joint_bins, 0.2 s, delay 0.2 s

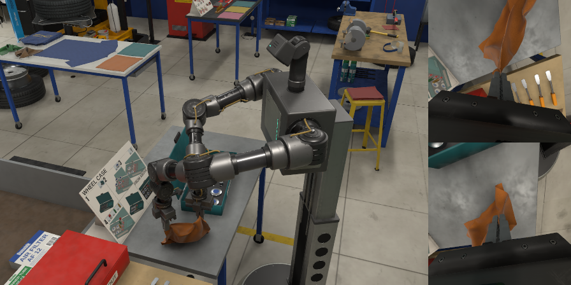R joints 82 -13 -119 78 -62 -2 117, 436 62 958, 0 0 -100, -92 40 0, 3. L joints 87 10 -116 71 -63 6 0, 583 132 997, 0 0 -100, -45 90 0, 2. Torso joints 933. Base. Camera 530 1337 2168, -10 -83 -54, -99 13 -2

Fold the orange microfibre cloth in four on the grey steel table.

116 123 132 114 124 121 120 0 124 132 126 130 133 124 126 13 129 128 128 128
